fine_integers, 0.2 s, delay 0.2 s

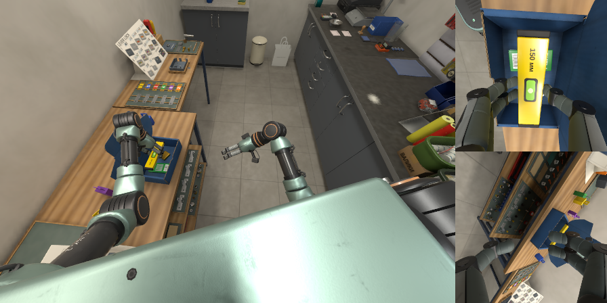R 449 -112 166, 16 70 -70, -35 70 62, 50, tips 0 -34 131, 12 33 132, -12 33 132. L 580 239 112, 0 0 -100, 39 92 0, 34, tips 0 25 145, 12 -26 146, -12 -26 147. Base. Camera 119 -17 770, 50 -13 -86, -26 -97 0
44933,-11203,16601,-3886,26335,10477,4952,0,-3374,13128,1151,3280,13228,-1152,3296,13199,58034,23871,11224,-6194,-30787,-40,3432,0,2521,14488,1152,-2628,14635,-1151,-2614,14663,0,0,0

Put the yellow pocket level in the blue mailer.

45020,-11230,16568,-3891,26335,10464,4960,0,-3378,13130,1152,3310,13236,-1151,3273,13246,57538,24037,5429,-6198,-30855,-32,1953,0,673,13830,1151,-1167,14257,-1152,-1109,14260,13,2,-1
